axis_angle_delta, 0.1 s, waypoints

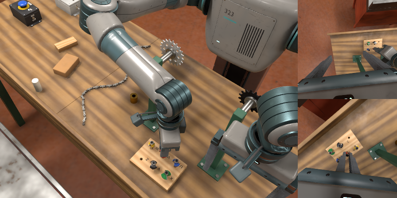R 588 20 70, 0 0 -100, -74 -67 0, 13. L 638 232 251, 0 0 -100, 0 -100 0, 128. Camera 943 204 836, -50 -35 -79, -61 79 3

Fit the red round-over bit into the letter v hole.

right position: 0.0 -0.1 0.1; rotation: 0.17 -0.34 0.93 0.4; gripper: 4.2
left position: 0.0 0.0 0.0; rotation: 0.63 -0.78 -0.06 0.1
